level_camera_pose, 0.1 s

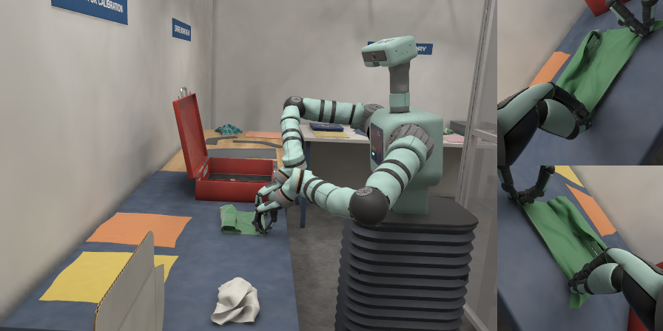R 76 514 1489, -3 100 -1, -97 -3 -23, 0, tips 11 36 105, 18 40 105, 3 45 106. L 69 514 1318, -4 100 1, 96 4 -29, 0, tips 14 -35 102, 18 -47 104, 3 -48 104. Base. Camera 528, 1 23 97, 100 -4 0
R519628622497600499403497477000t500500500i500500500m500500500 L517629580496600501596504471000t500500500i500500500m500500500 B500500500

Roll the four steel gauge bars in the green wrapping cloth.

R518627622t502516495i499492496m501493497 L517628580496600501596504471000t500496499i500503499m500501499
